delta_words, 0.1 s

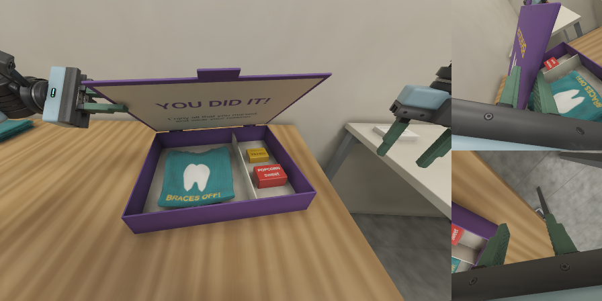R 354 192 231, -5 100 -6, 83 0 -55, 51. L -223 116 316, 99 9 7, -2 70 -71, 18. Base. Head 3 38. Camera 369, 0 62 79, 100 0 0

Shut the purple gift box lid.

R down 1 L right 0 tipaway 0 close 1 B500500500
